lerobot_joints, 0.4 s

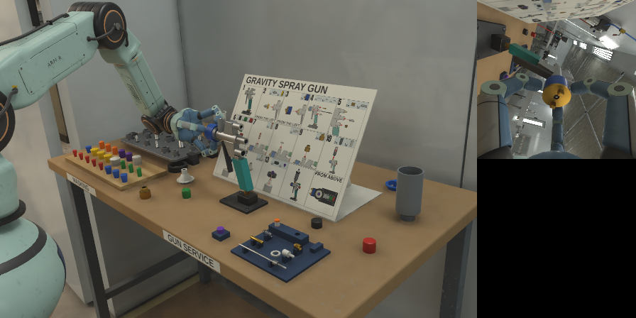R joints -25 59 82 -70 106 157, 485 -7 945, -1 -100 1, -9 1 100, 47, tips 0 -32 133, 24 18 132, -27 17 133. Torso joints 260. Base. Camera -170 -836 1268, 62 70 -35, 73 -68 -7
{"j1.pos": -24.5, "j2.pos": 58.7, "j3.pos": 81.7, "j4.pos": -70.3, "j5.pos": 106.1, "j6.pos": 156.8, "grip.pos": 33, "thumb_x.pos": 0.0, "thumb_y.pos": -32.1, "thumb_z.pos": 133.0, "index_x.pos": 23.5, "index_y.pos": 18.4, "index_z.pos": 131.7, "middle_x.pos": -26.6, "middle_y.pos": 17.5, "middle_z.pos": 133.3, "t1.pos": 259.6, "forward.pos": 0.0, "left.pos": 0.0, "turn_left.pos": 0.0}

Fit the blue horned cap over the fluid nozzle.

{"j1.pos": -24.5, "j2.pos": 58.5, "j3.pos": 81.9, "j4.pos": -70.2, "j5.pos": 105.8, "j6.pos": 146.7, "grip.pos": 35, "thumb_x.pos": 0.0, "thumb_y.pos": -33.4, "thumb_z.pos": 133.8, "index_x.pos": 27.6, "index_y.pos": 16.4, "index_z.pos": 132.7, "middle_x.pos": -28.1, "middle_y.pos": 17.0, "middle_z.pos": 133.6, "t1.pos": 259.6, "forward.pos": 0.0, "left.pos": -0.1, "turn_left.pos": 0.0}
